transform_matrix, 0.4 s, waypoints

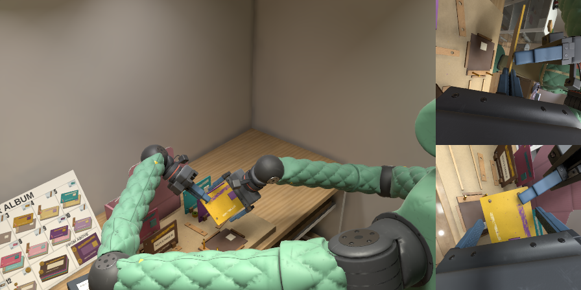R 698 204 1005, 48 51 -72, 73 23 65, 110. L 724 251 1022, -58 -54 -61, -62 -19 76, 2. Camera -368 818 1942, 75 -42 -51, -50 -87 -2
right matrix: -0.490 0.728 0.479 0.698 0.832 0.228 0.505 0.204 0.258 0.646 -0.718 1.005; gripper: 0.110
left matrix: 0.528 -0.619 -0.582 0.724 -0.819 -0.190 -0.541 0.251 0.224 0.762 -0.607 1.022; gripper: 0.002

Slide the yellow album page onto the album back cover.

right matrix: -0.490 0.728 0.479 0.697 0.832 0.228 0.505 0.204 0.259 0.647 -0.718 1.005; gripper: 0.065
left matrix: 0.528 -0.622 -0.578 0.724 -0.820 -0.195 -0.538 0.251 0.222 0.758 -0.613 1.022; gripper: 0.000
